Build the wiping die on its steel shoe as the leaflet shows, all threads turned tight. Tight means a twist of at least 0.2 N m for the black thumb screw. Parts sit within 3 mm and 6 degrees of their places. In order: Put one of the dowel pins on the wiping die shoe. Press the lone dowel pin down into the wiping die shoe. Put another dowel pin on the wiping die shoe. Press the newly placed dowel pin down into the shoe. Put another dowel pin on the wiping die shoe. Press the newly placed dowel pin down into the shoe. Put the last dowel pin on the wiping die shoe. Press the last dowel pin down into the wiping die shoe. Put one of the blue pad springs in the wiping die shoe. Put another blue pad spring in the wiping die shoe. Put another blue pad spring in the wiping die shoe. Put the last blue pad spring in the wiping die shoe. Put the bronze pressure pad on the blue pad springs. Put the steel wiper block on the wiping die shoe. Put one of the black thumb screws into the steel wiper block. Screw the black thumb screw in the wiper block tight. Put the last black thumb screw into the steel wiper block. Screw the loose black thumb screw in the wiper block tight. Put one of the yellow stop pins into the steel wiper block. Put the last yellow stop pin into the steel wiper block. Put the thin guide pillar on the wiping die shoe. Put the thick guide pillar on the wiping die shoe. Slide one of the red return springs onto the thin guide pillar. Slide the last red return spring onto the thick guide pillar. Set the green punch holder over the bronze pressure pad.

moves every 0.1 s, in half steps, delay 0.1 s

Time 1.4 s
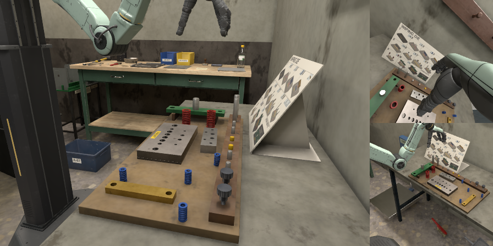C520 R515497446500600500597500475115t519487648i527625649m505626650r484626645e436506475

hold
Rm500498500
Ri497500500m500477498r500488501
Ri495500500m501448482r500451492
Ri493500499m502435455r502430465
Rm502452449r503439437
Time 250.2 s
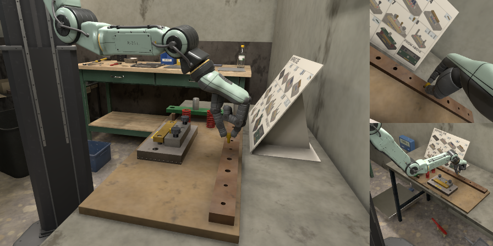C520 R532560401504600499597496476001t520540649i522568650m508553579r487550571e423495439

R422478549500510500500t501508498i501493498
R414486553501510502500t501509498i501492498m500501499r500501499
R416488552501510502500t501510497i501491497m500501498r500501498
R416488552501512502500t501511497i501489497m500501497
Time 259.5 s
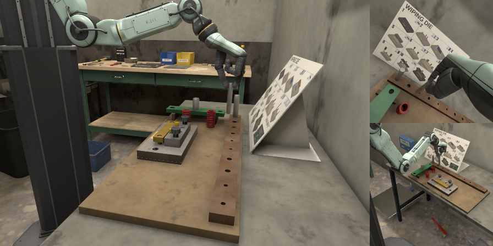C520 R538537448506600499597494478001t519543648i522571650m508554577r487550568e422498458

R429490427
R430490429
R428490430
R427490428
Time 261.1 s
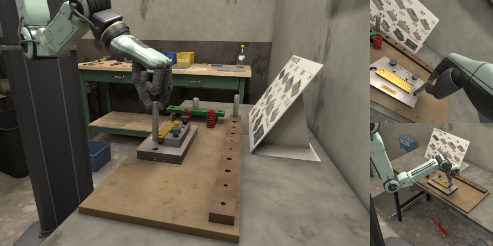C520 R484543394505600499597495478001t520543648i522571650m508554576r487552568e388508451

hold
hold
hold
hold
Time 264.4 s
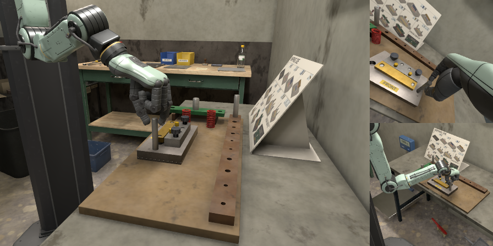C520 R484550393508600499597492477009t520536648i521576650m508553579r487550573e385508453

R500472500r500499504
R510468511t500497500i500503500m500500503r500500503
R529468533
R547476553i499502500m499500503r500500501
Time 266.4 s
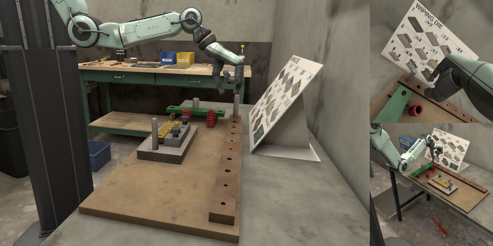C520 R543545461505600498597494478014t520533648i520580650m508552589r487548579e422499461

R548502557
R532500536502500499500
R514500516
hold
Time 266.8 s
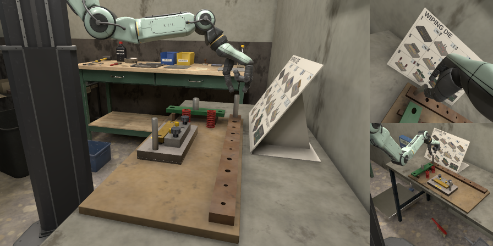C520 R552545473505600499597495478014t520533648i520580650m508552589r487548579e433492466

hold
hold
hold
R499514498
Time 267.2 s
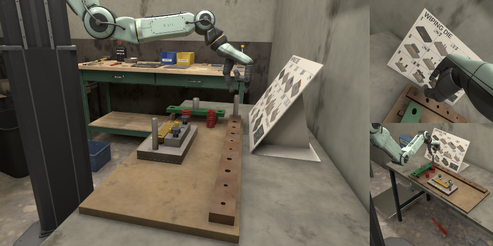C520 R552545472505600499597494478014t520533648i520580650m508552589r487548579e433492467

R498526496t500501500i500498500
R497532497t500504500i501495500
R499530498
R500520500t500504500i501495500
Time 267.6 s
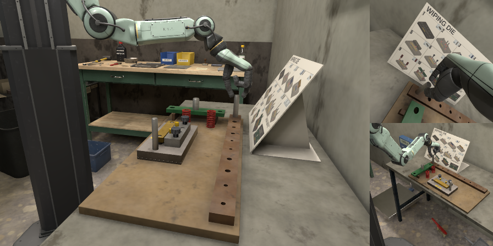C520 R552552472505600499597495478010t520536648i521576650m508552590r487548579e433492466

Rt500503500i500495500
Rt500503500i500495500
Rt500499500i500497500
Rt500506498i501493498m500500499r500500499
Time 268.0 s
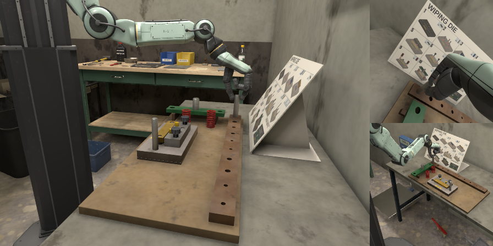C520 R552553472505600499597494478007t520537649i521573651m508552590r487548579e433492466

Rt501515496i502487495m500500496r500500497
Rt502521493i503482493r500500496
Rm500500496
R500492500t502520494i503482494m500500496r500500497
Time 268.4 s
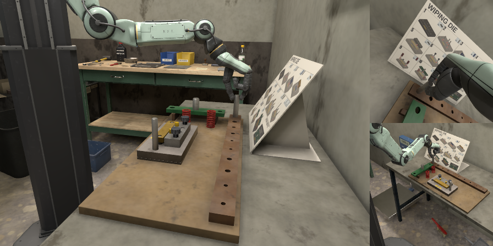C520 R552553472505600499597495478004t519538648i521571650m508552586r487549576e433492466

R500480500m500500496r500500497
R500470500i503482493m500500496r500500497
R500464500t503519494m500500496r500501497
R489450494m500500496r500501497
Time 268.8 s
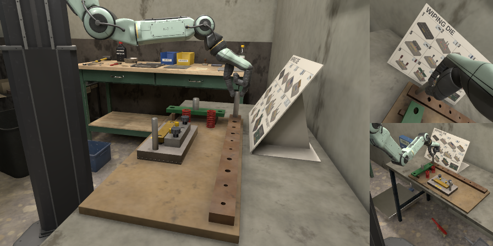C520 R552548472505600499597494478004t519539648i521571650m508553581r487549573e432492466

R470434483
R446440470m500501497r500501497
R425458457
R413478450
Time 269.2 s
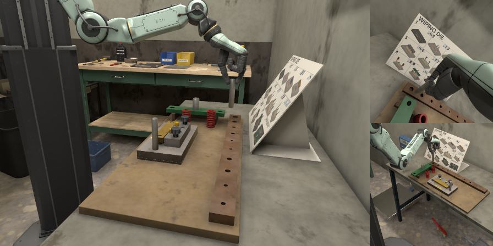C520 R544536468506600499597494478005t519539648i521571650m508553577r487550569e427496465

R408490448m500501499r499502499
R408496450
R408498448
R408500448
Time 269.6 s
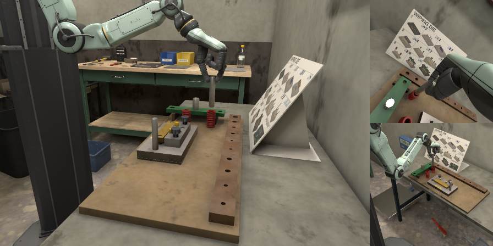C520 R524534456506600499597494478005t519539648i521571650m508555576r486552568e410504461

R408500448
R408506448
R410518449
R428534458
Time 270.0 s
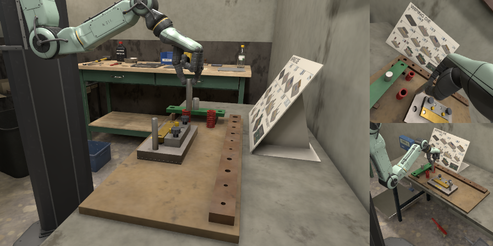C520 R504535445506600499597494478005t519539648i521571650m508555576r486552568e392508459

R455548474
R480540490
R494520496
R500504500
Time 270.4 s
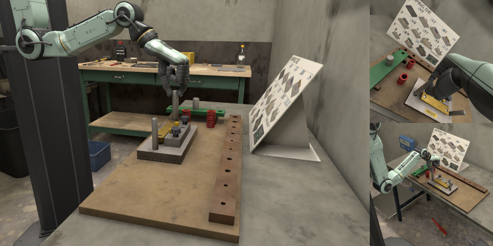C520 R495543440506600499597494478005t519539648i521571650m508555576r486552568e380509460

hold
hold
hold
R497506499
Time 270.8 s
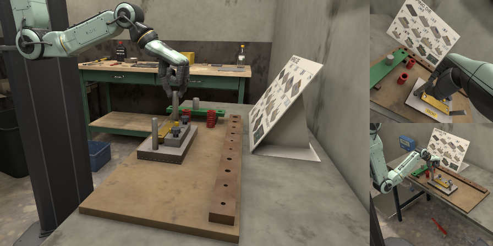C520 R495543440505600499597494478005t519539648i521571650m508555576r486552568e380509460

R497514499
R497514499
R497512499
R498514501
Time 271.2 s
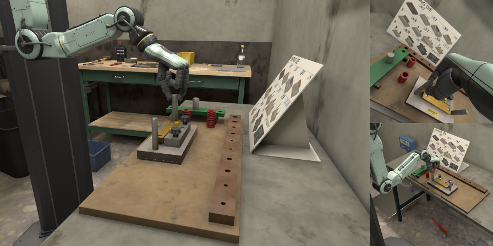C520 R495546440505600499597495478005t519539648i521571650m508555576r486552568e379509460

R500516500
R500516500
R500516500
R500510500
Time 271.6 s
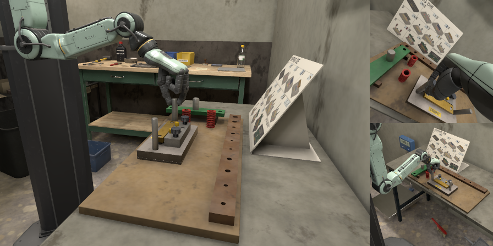C520 R495550440505600499597495478005t519539648i521571650m508555576r486552568e378509460

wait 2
Rt502510497i502491497
Rt500501500i500499500
Rt500499500i500501500
Rt500499500
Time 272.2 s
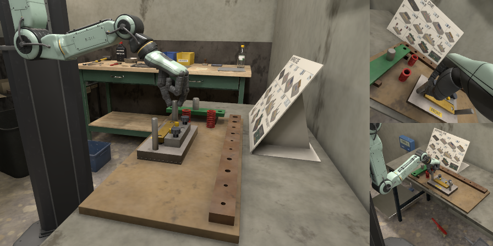C520 R495551440505600499597494478007t519538648i521572650m508555576r486552568e378509460

Rt500499500
R500500500i500501500
Rt500496500i499504500
Ri499504499
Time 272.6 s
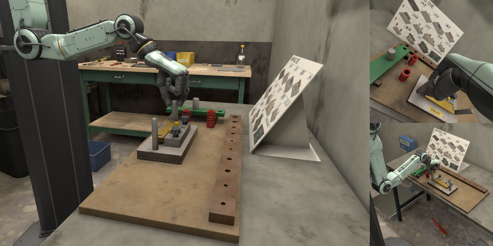C520 R495551440505600499597494478009t519536649i521574650m508555576r486552568e378509460

Rt500497500i499504500m500500501r500499501
Rm500498505r500498505
Rm500496507r501497508
Ri500501500m500500506r501497508
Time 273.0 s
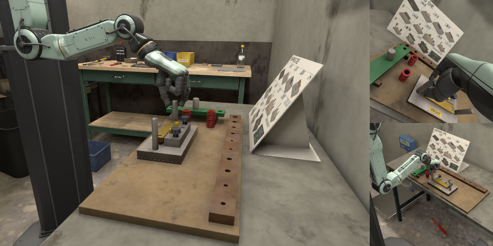C520 R495551440505600499597494478014t519533649i520578650m508553579r486550571e378509460

R500492500m500500504r500499506
R500480500m500500503r500500504
R500472500m500500503
R500472500m500500503r500500502
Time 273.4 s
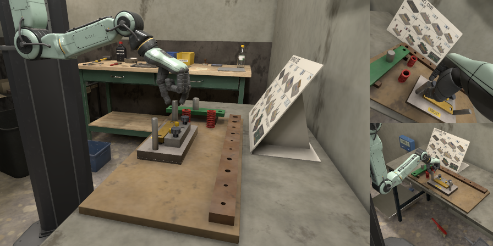C520 R495548440506600499597494478014t519533649i520579650m508552585r486549578e378509460

R500478500m500500503
Rm500500503
Rm500500503
hold
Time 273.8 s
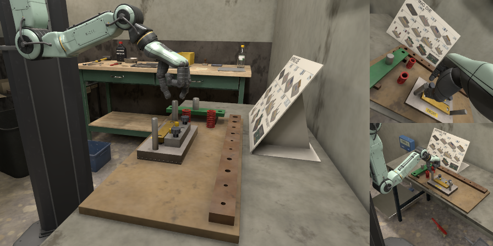C520 R495545440506600499597494478014t519533649i520579650m508552588r486549580e379509460

hold
Rt501499501i500502501m499501501
Rt500490502i500514503m499501513
Rt500474502i503528502m498517540
Rt500462500i506537499m498544555
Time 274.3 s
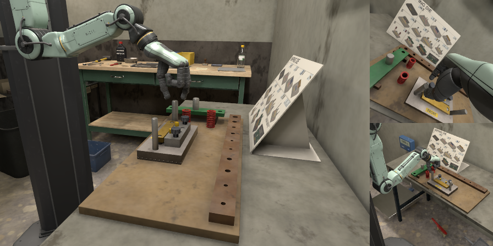C520 R495545440505600499597494478024t519527650i520588652m508552597r486549580e379509460

Rt501464497i506529497m500568544
Ri508519496m502551520
Ri505508498m502531503
Rm501513500
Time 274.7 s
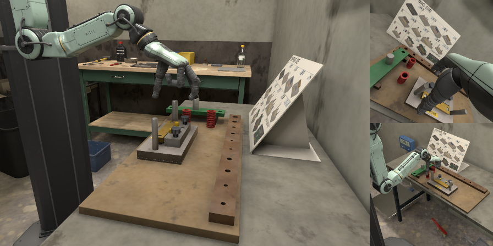C520 R495545440505600499597494478112t520488648i529623650m507616650r486549580e379509460

hold
R509502505t500503501i500493501m500492500
R526510514499500503500t500507501i500490501m500488500
R541516523t500510501i500488500m500488500
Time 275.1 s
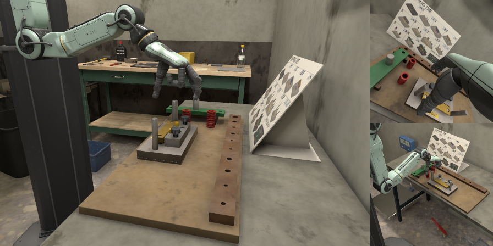C520 R496545441505600499597495478113t520488648i530621650m508619650r486549580e380509460

R550518528501500502500t500511500i500489499m500492500
R553518528501500502500t499510500i500490500m500491500
R552518527501500502500t499510500i500490500m500490500
R550518528501498502500t500511500i500490500m500489500
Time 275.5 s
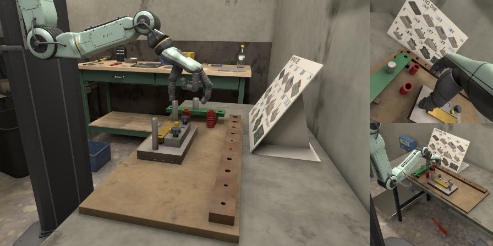C520 R507549447503600499597497478086t519502649i530607650m508607650r486549580e390508459

R550518528t500512500i500489500m500489500
R551518529501500502500t500511500i500489500m500489500
R551518529t500510500i500489500m501489500
R549516526t500510500i500495500m501495500
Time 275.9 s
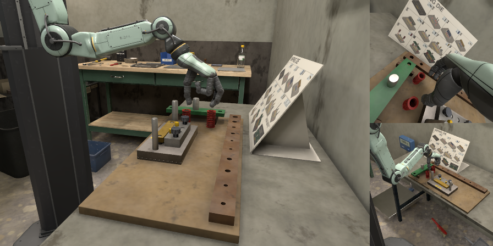C520 R519554453501600499598499478059t519515649i530593650m508593650r486549580e401506459

R544516524501500502500t500510500i500495500m500495500
R529510515t501500500i500499500m500498500
R511504506t501505499i500494499m500494499r500500498
R501500502t500501500i500498500m500499500r500499500
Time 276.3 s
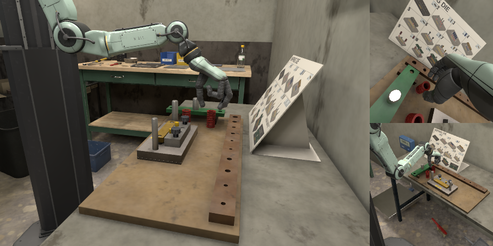C520 R527557457499600500598501478046t520523649i530588650m508587650r486549580e410503460

Ri500499500m500499500
Rt500509499i500497500m500497499r500500499
Rt499500500i500501500m500501500r500501500
R500502500t499500500
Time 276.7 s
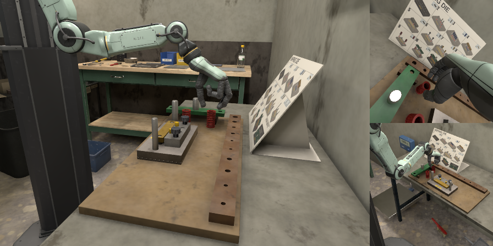C520 R527557457500600500598500478036t520529648i530584650m508584649r486548579e410503460

R500514500t500497501r500500501
R499526498t500501500i500499500m500499500
R499530498t500505500i500496500m500496500
R499528498t500506500
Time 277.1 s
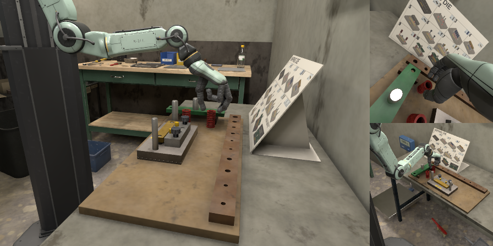C520 R527560457499600500598500478039t519527649i530586650m508585649r486548580e410503460

R500516500i500496500m500496500
R500504500t500504500i500496500m500496500
Rt500499500i500496500m500496500
Ri500496500m500496500
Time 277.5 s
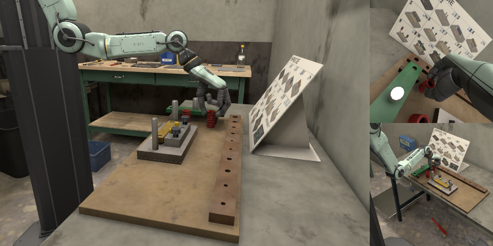C520 R527563457500600500598500478028t519533649i530580650m508579649r486548580e410503460

Ri500496500m500496500
Ri500496500m500496500
Ri500496500m500496500
Rt500504500i501500500m500499500
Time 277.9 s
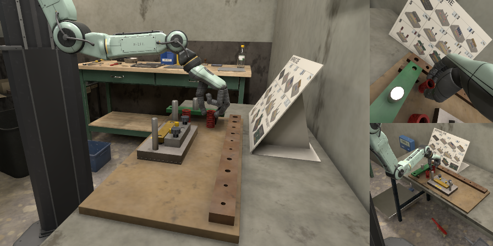C520 R527563457500600500598500478027t519530649i530576650m508576650r486548580e410503460

Rt501510498i500498499m500498499r500500498
Rt501516496i499496498m500496498r500500496
Rt501516496i499494498m499494497
Rt501515496i499492498m499492497r500500496
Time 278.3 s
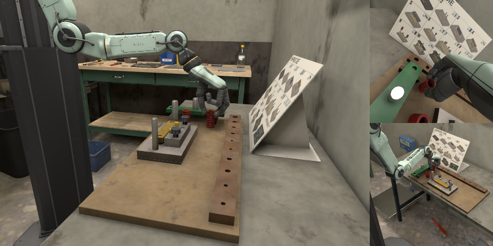C520 R526563457500600500598500478024t520533648i531576650m508576650r486549577e410503460

R500496500r500500497
R499490498r500500497
R494464492r500501497
R486438480
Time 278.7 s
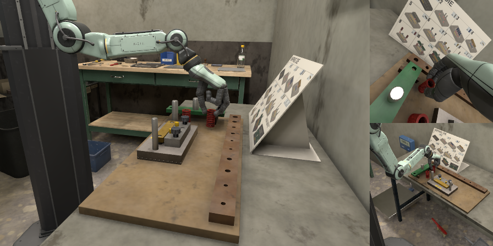C520 R526560456500600500598500478023t520533648i531576650m508575650r486549572e409504460

R472430458r500501497
R457434436
R447446423r500501497
R444458416
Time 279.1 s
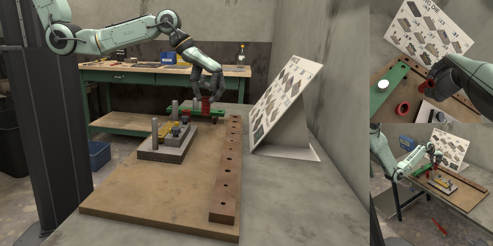C520 R518546444500600500598500478023t520533648i531576650m508575650r486550569e403505457

R442468412
R442472412r500501499
R440474413
R440474413
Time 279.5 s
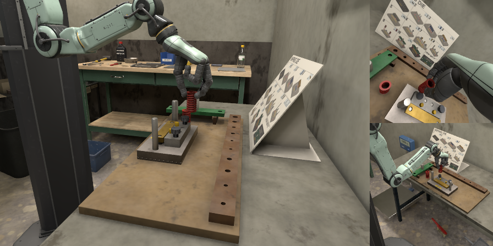C520 R506540427500600500598500478023t520533648i531576650m508575650r486551568e398507455

R441474410
R441474410
R442476412
R444478416
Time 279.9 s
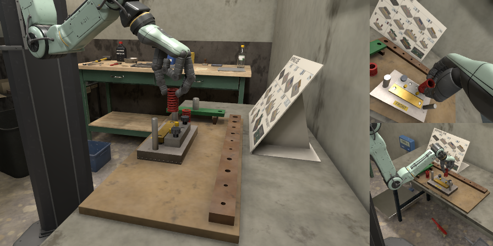C520 R492534405500600500598500478023t520533648i531576650m508575650r486551567e393507450

R453490431
R466506450
R484508474
R497502493
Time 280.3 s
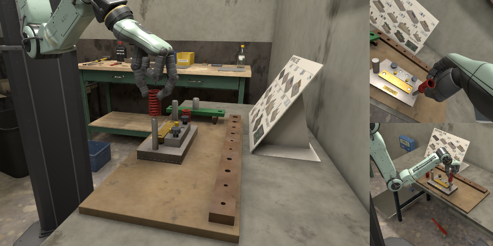C520 R484534394500600500598500478023t520533648i531576650m508575650r486551567e392507448

hold
hold
hold
hold
R499504498501500497500
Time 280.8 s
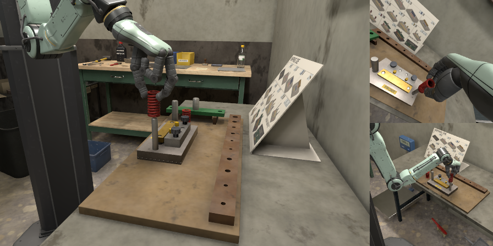C520 R484534394500600500598500478023t520533648i531576650m508575650r486551567e392507448

R500510500500500496500
R498512501
R498514501499500498500
R500532500
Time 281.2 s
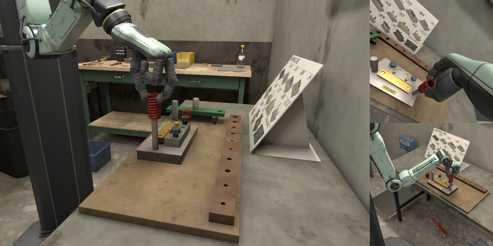C520 R484535394502600500598498478023t520533648i531576650m508575650r486551567e391507448

R500550500
R500564500t500514497
R500572500
R500566500
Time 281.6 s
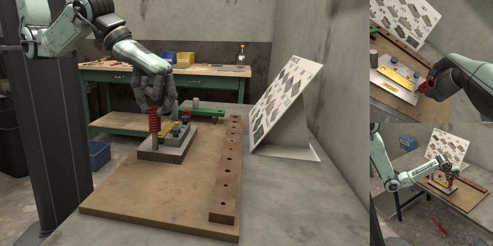C520 R484546394502600500598498478023t520533648i531576650m508575650r486551567e389508450

R500552500
R500528500
hold
hold
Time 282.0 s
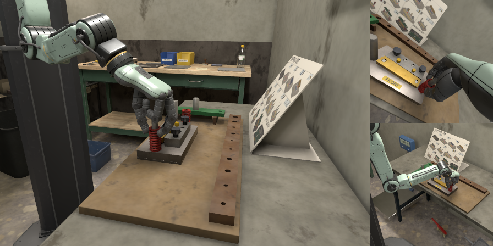C520 R484557394502600500598498478023t519533649i531575650m508575650r486551567e387508451

Rt501511498i499494499m500494498
Rt500504499i500498499m500498499
Rt500499500i500501500m500501500
hold
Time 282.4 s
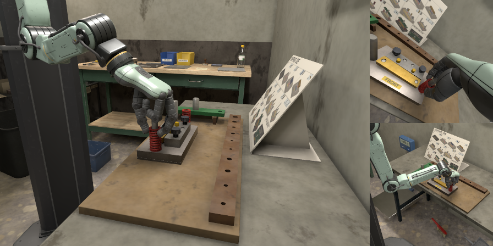C520 R484557394502600500598498478024t519532649i531576650m508576650r486551567e387508451

Rt500499500i500501500m500501500
Ri500501500m500501500
Rt500497500i500503500m500503500
Rt500493500i500507500m500508500r500499503
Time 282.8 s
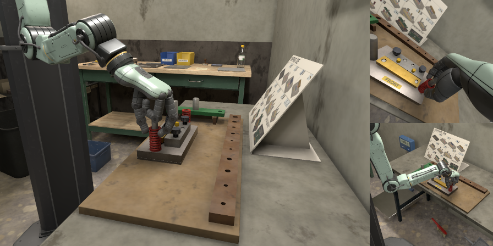C520 R484557394502600500598498478028t519531649i531577650m508577650r486551567e387508452

Rt501495500i500507500r500498507
Rt501498500r500497508
Rr500498508
Rt500501500r500499505
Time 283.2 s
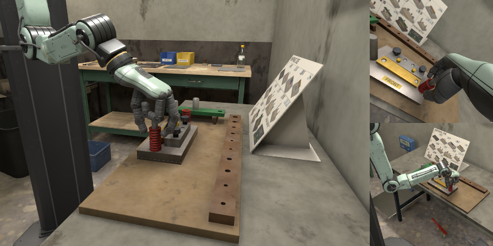C520 R484557394502600500598498478040t519526649i531585650m508585650r486548576e387508452

R500498500r500500504
R500490500
R500482500
R500474500
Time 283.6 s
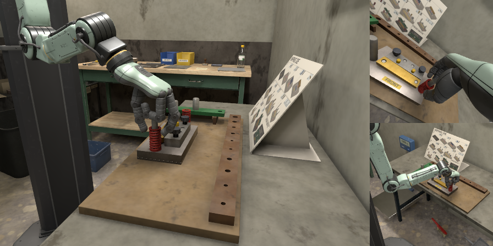C520 R484556394502600500598498478040t519527649i531585650m508585650r486548580e387508451

R502470504t500499500i500501500m500501500
R508466523
R516466548
R522476571
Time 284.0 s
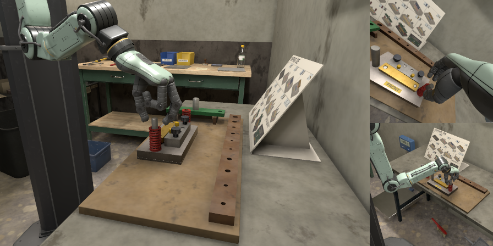C520 R485549397502600500598498478041t519526649i531586650m508586650r486548580e387508452

R526488589501500502500
R528494593
R529494592
R528494593
